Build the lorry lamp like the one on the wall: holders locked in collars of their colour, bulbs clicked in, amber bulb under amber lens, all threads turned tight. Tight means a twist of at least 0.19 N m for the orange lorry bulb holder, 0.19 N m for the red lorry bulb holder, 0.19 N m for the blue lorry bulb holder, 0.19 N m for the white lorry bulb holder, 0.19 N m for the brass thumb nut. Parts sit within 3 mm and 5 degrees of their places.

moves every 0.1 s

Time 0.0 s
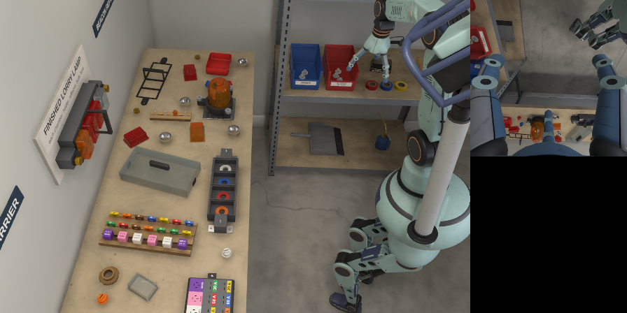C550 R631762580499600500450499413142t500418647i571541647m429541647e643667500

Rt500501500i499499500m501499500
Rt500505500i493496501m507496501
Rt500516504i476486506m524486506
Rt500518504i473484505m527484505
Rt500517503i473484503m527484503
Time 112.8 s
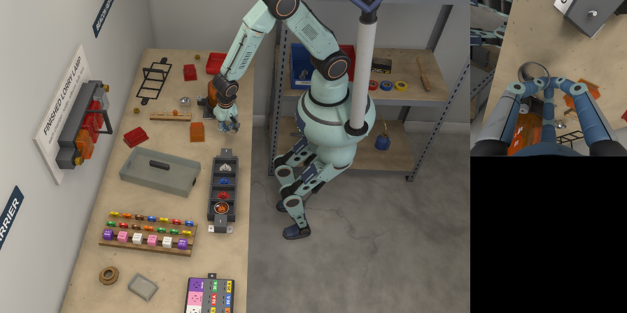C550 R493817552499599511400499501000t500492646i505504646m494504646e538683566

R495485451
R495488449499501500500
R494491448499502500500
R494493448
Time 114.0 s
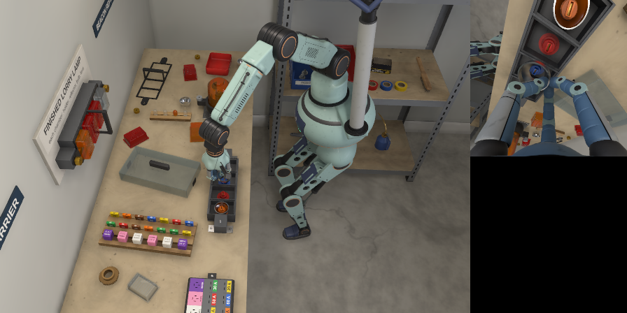C550 R485812485501599511400500505000t500492646i506504646m494504646e534703534

R497519477
R498516491i489490492
hold
R500502500
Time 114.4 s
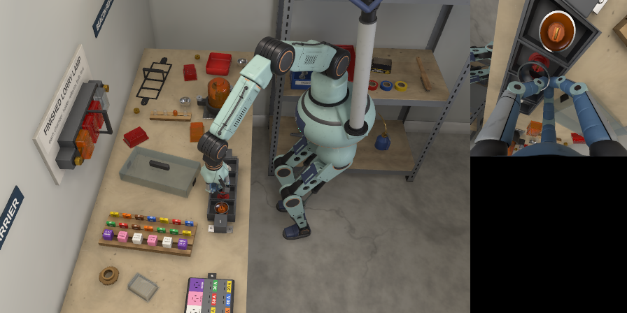C550 R484818479501599510400500505000t500492646i506504646m494504646e533710529

hold
hold
hold
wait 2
R500506500498501497500
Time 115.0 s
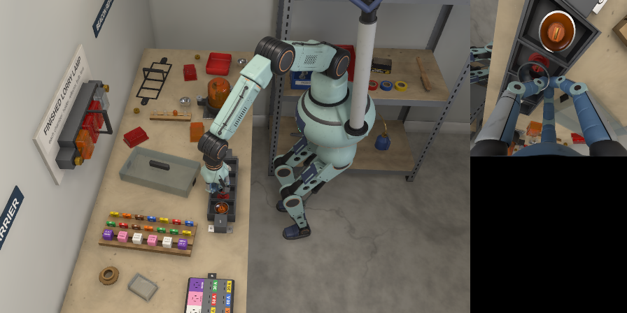C550 R484818479500600510400500505000t500492646i506504646m494504646e533710529

R500512499496500494500
R499514500497500495500
R499512500
R500509500
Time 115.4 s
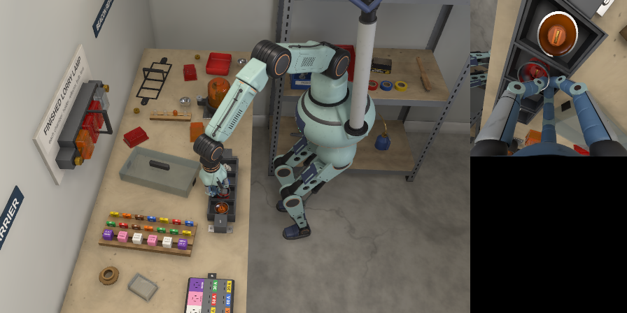C550 R484823479507600506400506506000t500492646i506504646m494504646e530714529

R501508500
hold
hold
R500500500
hold
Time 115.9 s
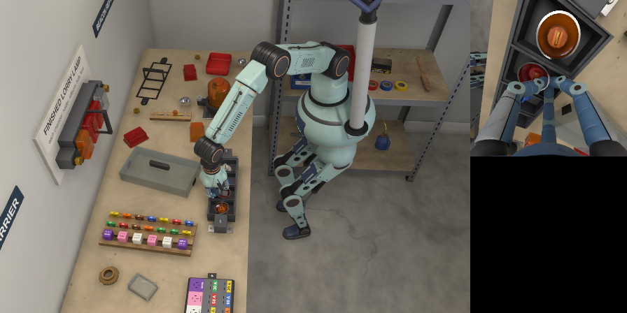C550 R485825479506600506400506506000t500492646i506504646m494504646e530715529

Rt500508496i491493494m509494494
R500499500t500503498i497498498m503498498
R501498500t500499500i501500500m499501500
R501496500t500497500i503501500m497502500
R500494500t500496500i504502500m496502500
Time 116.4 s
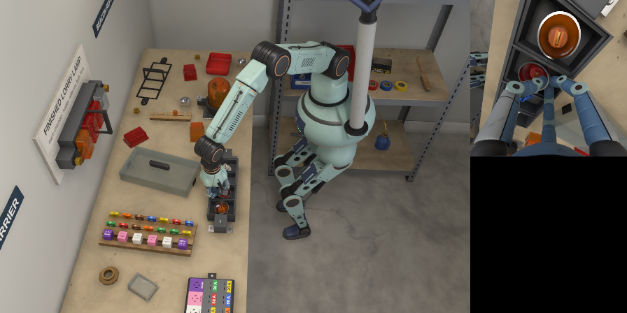C550 R485825479506600506400506506003t500489647i508505647m493505646e530714529

R500487501t500490499i510505499m492504500
R499479504i508505500m492504501
R494476517t500495500i506503500
R489477533500499500500
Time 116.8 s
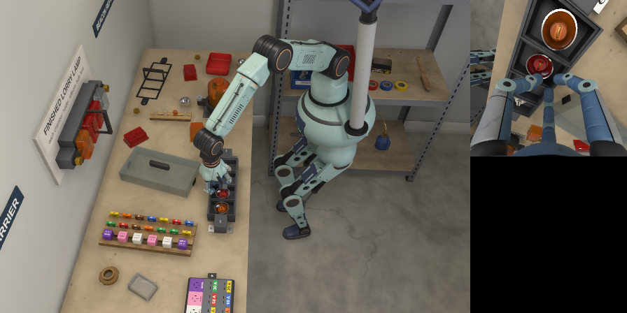C550 R484817482506600506400506506021t500480646i516509646m485509646e531709532

R485482545499499500500
R483488549499499501500
R482491551
R483493551
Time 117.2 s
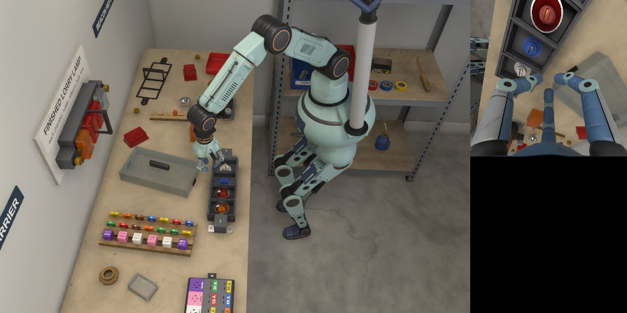C550 R477811503505600504400505504022t500481646i517509646m484510647e530699545

R483495551500500500500
R483496552500499501500
R483496551500499501500
R483497551
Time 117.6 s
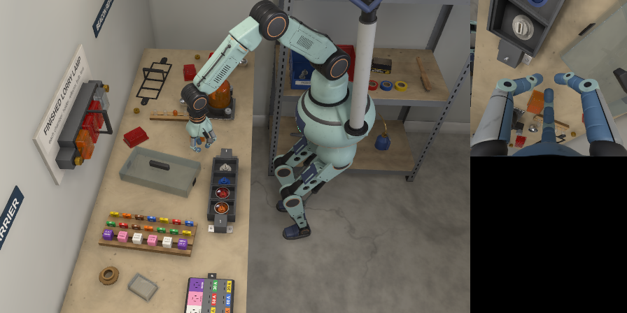C550 R469809525504600504400504503022t500481646i517509646m484510647e528694556

R483498551500500501500
R483499551500499501500
R483499551500499501500
R482500552500499501500
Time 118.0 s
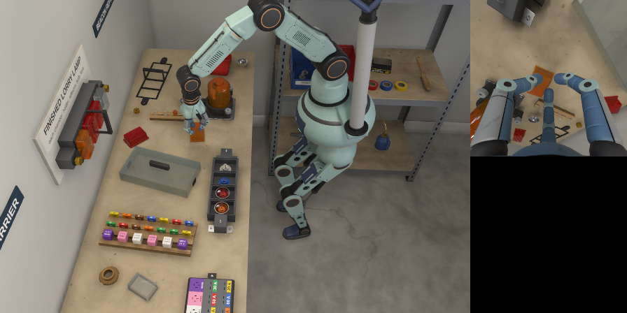C550 R462808547503600503400503502022t500481646i517509646m484510647e526693567

R483501552499500501500
R483501551499500501500
R483502552500499501500
R483503552
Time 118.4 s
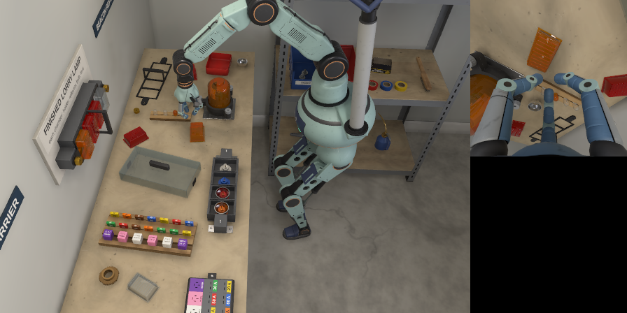C550 R454809570501600501400501501022t500481646i517509646m484510647e523694577

R483503551500500501500
R483504551
R483506551500499501500
R483509550
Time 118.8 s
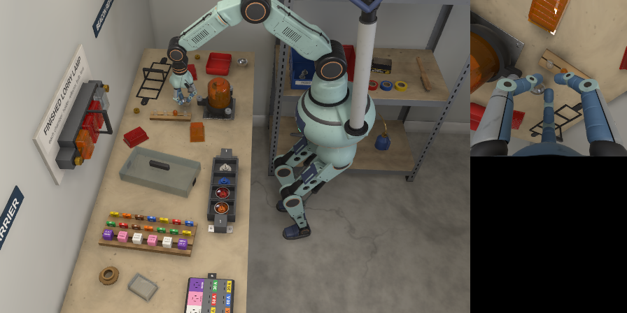C550 R447811592501600500400501501022t500481646i517509646m484510647e518699587

R484512549
R485515545
R490518529
R495518513
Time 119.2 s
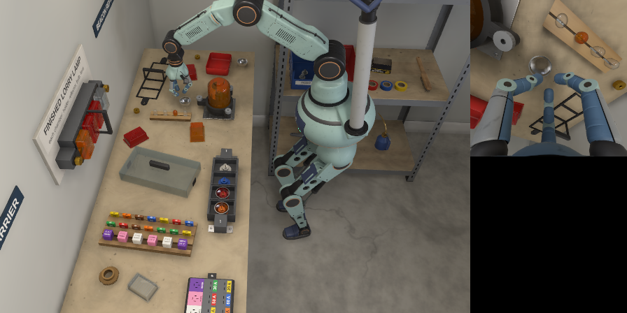C550 R441816609500600500400500500022t500481646i517509646m484510647e513708596

R498511504
R500504501
hold
hold
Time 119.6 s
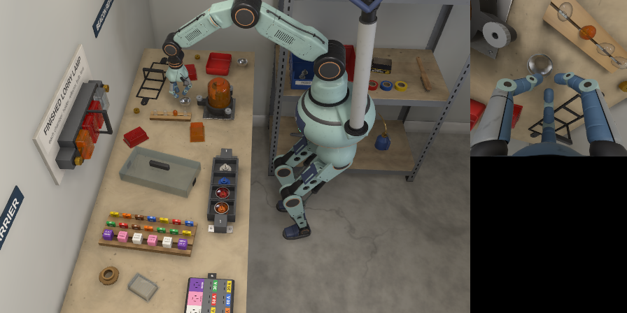C550 R441820611500600501400500500022t500481646i517509646m484510647e512710597

hold
hold
hold
R498508498
R496516497
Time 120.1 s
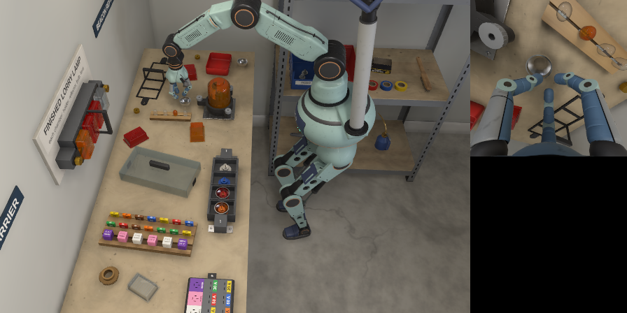C550 R440822611500600501400500500022t500481646i517509646m484510647e512710597

R497520497
R498519498
R499515499
R500512500
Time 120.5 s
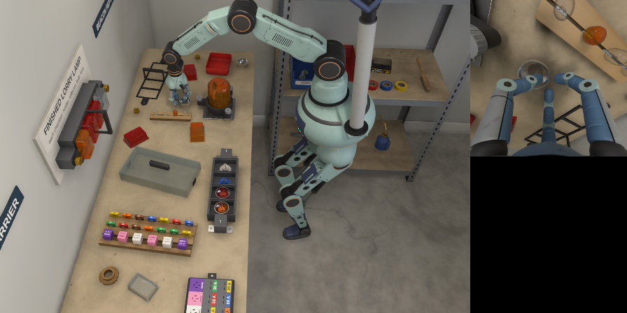C550 R439829610500600501400500500022t500481646i517509646m484510647e509716597

R500507500
hold
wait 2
Rt500505500i496498500m504497500
hold
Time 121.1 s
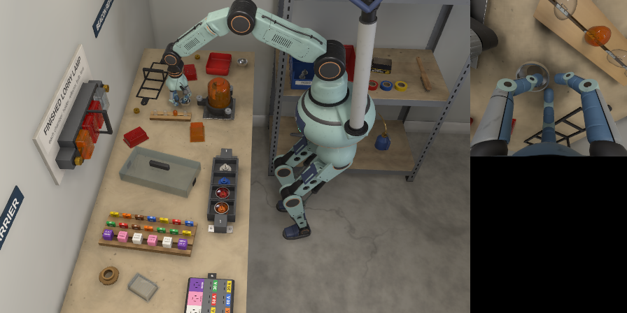C550 R439831610500600501400500500022t500481646i517509646m484510647e508717597

Rt500505500i496498500m504497500
Rt500505500i496498500m505497500
Rt500505500i496498500m505497500
Rt500505500i496498500m505497500
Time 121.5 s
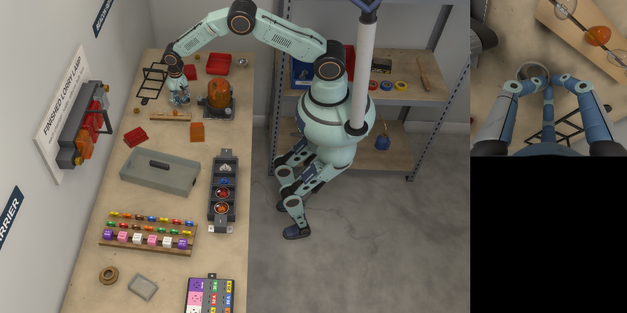C550 R439831610500600501400500500008t500489647i511507647m490506647e508717597

Rt500505500i496497500m505497500
Rt500499500i496497500m501500499
Rt500501499i499499499m503498498
Rt500506497i494497496m507495495
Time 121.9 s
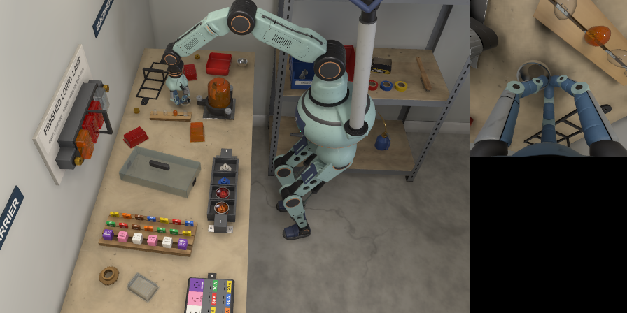C550 R439831610500600501400500500003t500490647i508505647m493505647e508716597

Rt500511495i491495494m511493494
Rt500512494i488493492m513491492
R500495500i488492492
R501487499m511491492
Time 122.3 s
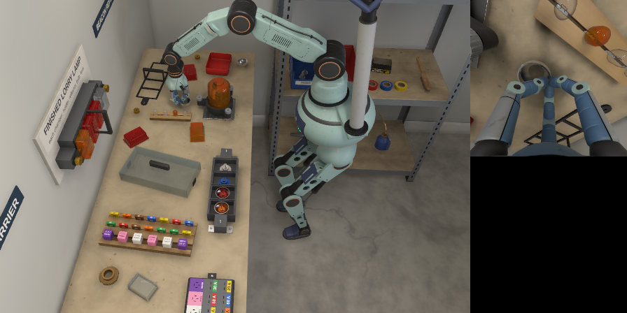C550 R439831610500600501400500500000t500492646i507505646m495504646e509716597

R503479492
R507471481t500511494i489493493
R513469470499501500500
R516474461
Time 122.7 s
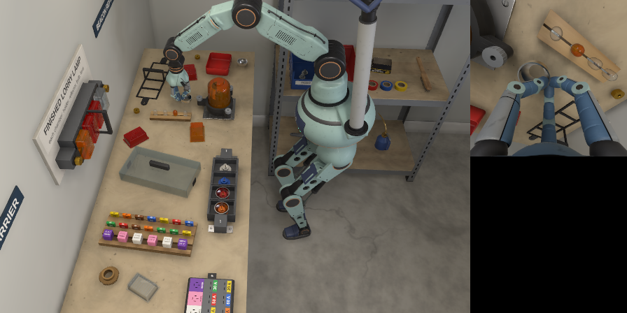C550 R441820604500600500400500501000t500492646i507504646m495504646e513706593

R518481456
R519486452i489492493m510490493
R519490452500501499500
R519492451
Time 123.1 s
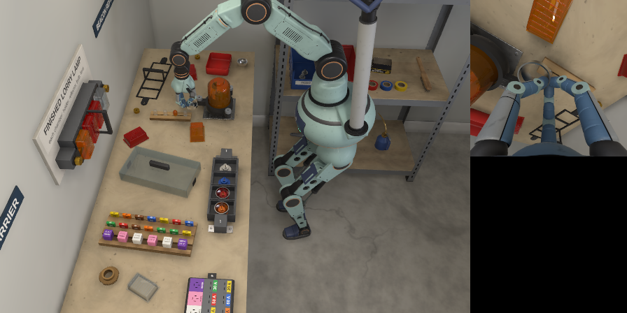C550 R450812583500600500400500502000t500492646i507504646m495504646e520697583

R519493451500501500500
R520495451
R520497451
R520498450499501500500
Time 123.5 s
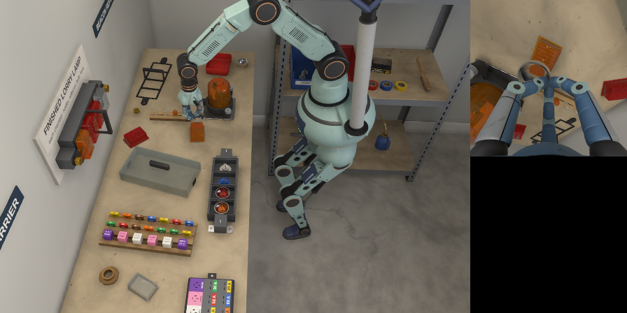C550 R458810564500600501400499503000t500492646i507504646m495504646e525692573

R519499451
R519499451
R520500451500501499500i490492493m509489493
R520501451
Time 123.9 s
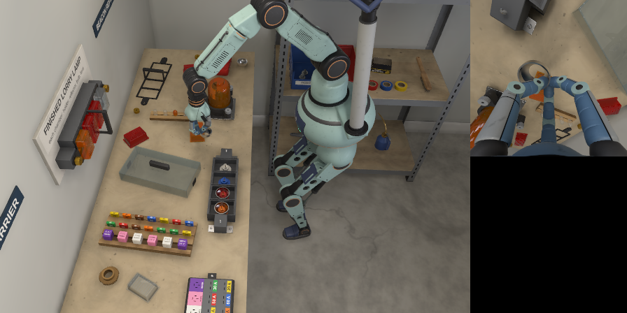C550 R468809540500600501400500504000t500492646i507504646m495504646e529690564

R519503452499501500500
R519504451
R520504450
R520505451
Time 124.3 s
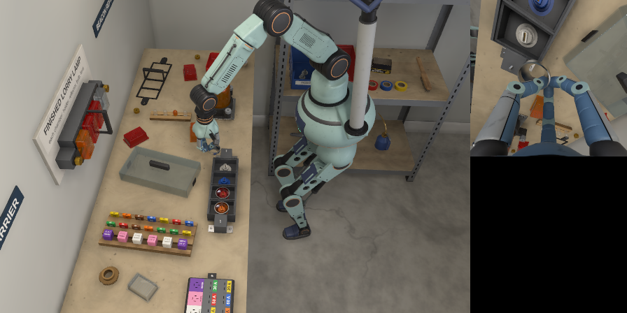C550 R476811518500600501400500505000t500491646i507504646m494503646e532692554

R520507452
R519509453
R515511461
R510514474499501500500
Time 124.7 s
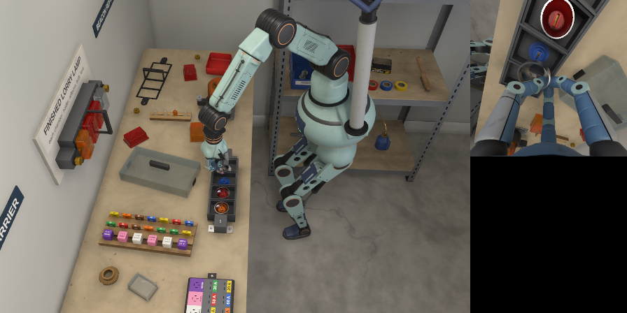C550 R484815499500600501400500505000t500491646i507504646m494503646e533696544

R505512488
R502505496t500512493i491492494m508489493
hold
R500500500
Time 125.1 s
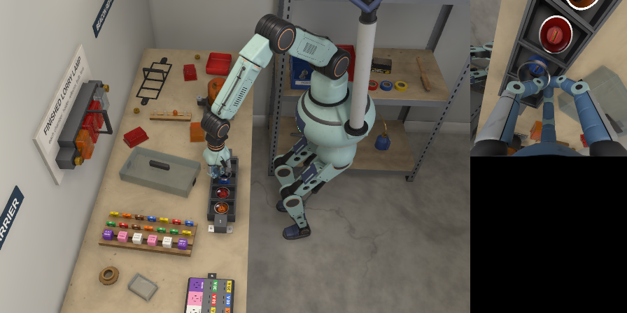C550 R485818496500600500400500506000t500491646i507503646m494503646e533698541

hold
hold
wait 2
R499507501501500499500
R499514502502500497500
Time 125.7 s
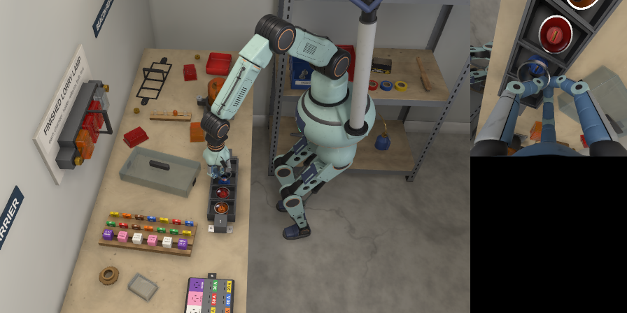C550 R485819496500600500400500506000t500491646i507503646m494503646e532699541

R499515502
R500511501
R501509500
R500508500
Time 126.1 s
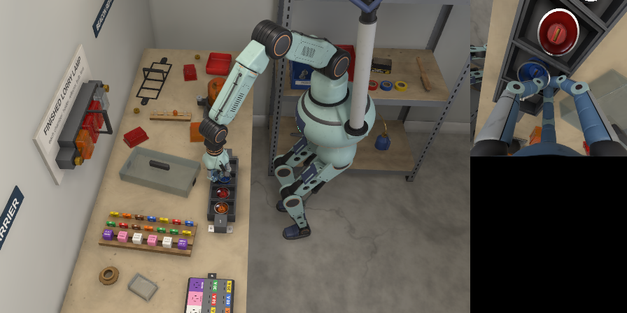C550 R485824496503600502400502506000t500491646i507503646m494503646e530703539

hold
R500501500t500513493i492492494m507490494
hold
hold
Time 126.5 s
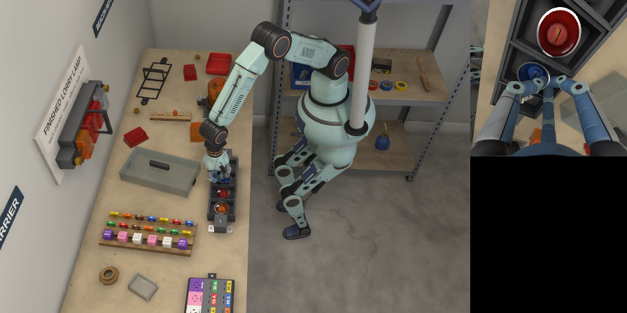C550 R485825496502600502400502506000t500491646i507503646m494503646e530703539

R500499501t500510495i494494496m506493496
Rt500503499i498498499m502497499
R500497501t500499500i501501500m499500500
R500494500t500497500i503501500m497501500
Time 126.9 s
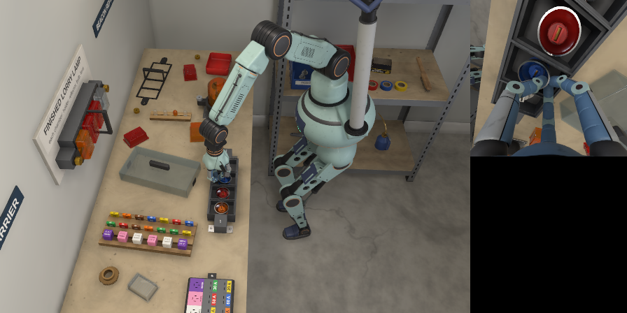C550 R485824497502600502400502506002t500489647i508504646m493503647e530703540

R501487500t500496499i504502499m495502499
R504482502t500491499i509505500m489507500
R517483513500505500500i507505500m491506500
R530488526500510500500t500496500i505504501m494504501
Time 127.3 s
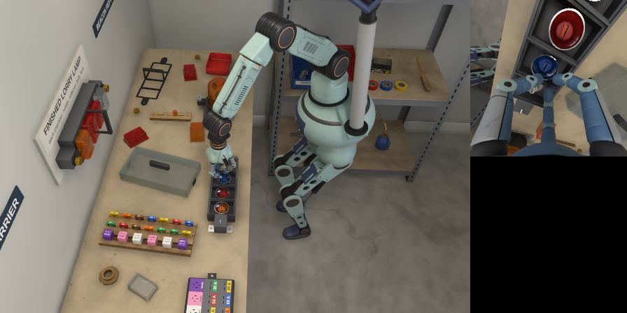C550 R490818500502600501401502511021t500480646i515508646m484509646e533697542

R531491539500512500500
R526493546500513500500
R522495550500514500500
R520496552500514500500
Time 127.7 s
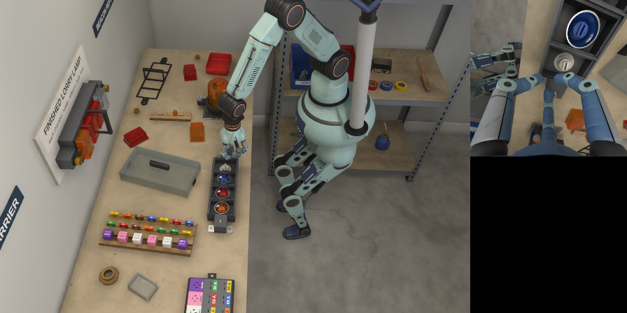C550 R501815521502600500405501530023t500481646i516510646m483510647e541685553

R517497553501514500500
R515497553501514499500
R514498553501514499500
R513498554501514500500
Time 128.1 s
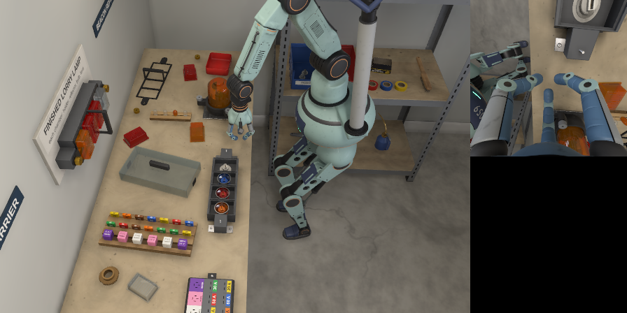C550 R508814543502600500413502550023t500481646i516510646m483510647e545678565

R512498554500514500500
R512498555500514500500
R511499555501513500500
R510499554501513500500
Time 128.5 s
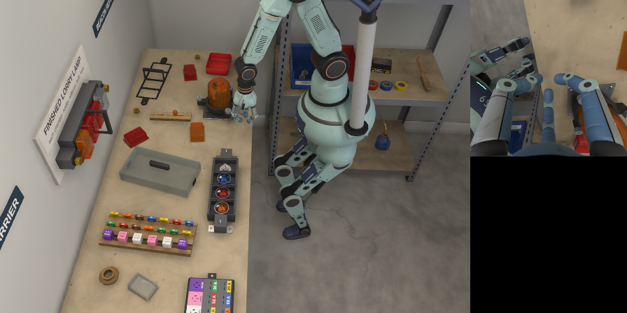C550 R513813567502600499425502567023t500481646i516510646m483510647e550673576

R509499555501514500500
R508499555501514500500
R507500554501513500500
R507500555501513500500
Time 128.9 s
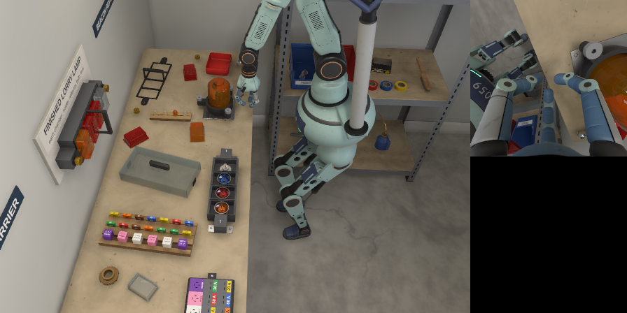C550 R517813588501600499439502579023t500481646i516510646m483510647e553671585

R507500556502514500500
R506500556502514500500
R505500556501514500500
R505500556501513500500
